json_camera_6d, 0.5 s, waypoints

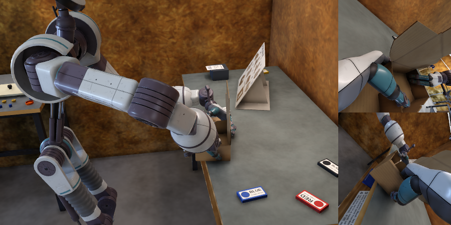R 222 190 1553, 46 67 58, -2 -65 76, 4, tips 22 49 151, 30 73 153, 6 73 155. L 237 76 1727, -35 64 -69, -93 -30 20, 119, tips 33 12 151, 30 -130 153, 6 -130 154. Base. Camera 946, -7 -88 -47
{"right": {"position": [0.222, 0.190, 1.553], "rotation": [-0.889, 0.360, 0.282, -0.019, -0.645, 0.764], "gripper": 0.004, "thumb": [0.022, 0.049, 0.151], "index": [0.030, 0.073, 0.153], "middle": [0.006, 0.073, 0.155]}, "left": {"position": [0.237, 0.076, 1.727], "rotation": [0.079, -0.713, -0.697, -0.934, -0.297, 0.197], "gripper": 0.119, "thumb": [0.033, 0.012, 0.151], "index": [0.030, -0.130, 0.153], "middle": [0.006, -0.130, 0.154]}, "base": [0.000, 0.000, 0.000]}

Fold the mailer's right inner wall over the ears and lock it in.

{"right": {"position": [0.221, 0.192, 1.552], "rotation": [-0.893, 0.353, 0.279, -0.030, -0.666, 0.746], "gripper": 0.000, "thumb": [0.025, 0.073, 0.141], "index": [0.029, 0.061, 0.148], "middle": [0.006, 0.061, 0.150]}, "left": {"position": [0.236, 0.082, 1.730], "rotation": [0.061, -0.724, -0.687, -0.937, -0.279, 0.211], "gripper": 0.118, "thumb": [0.019, 0.009, 0.152], "index": [0.030, -0.130, 0.153], "middle": [0.006, -0.130, 0.155]}, "base": [0.000, 0.000, 0.000]}
